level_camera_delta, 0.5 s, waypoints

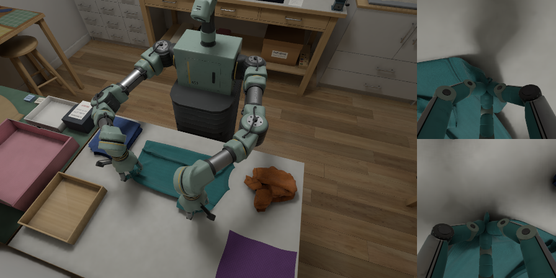R -325 829 419, 0 100 0, 30 0 95, 2, tips 0 -10 143, 7 5 142, -8 3 142. L -52 794 262, 0 100 0, -30 0 -95, 0, tips 0 9 143, 7 -5 142, -4 -1 141. Base. Camera 863, 0 81 59, 100 0 0

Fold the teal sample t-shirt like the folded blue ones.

R503485518494500502519t500522486i474484478m526486479 L518456552494500502520t500479486i475515478m523512480 B500500500
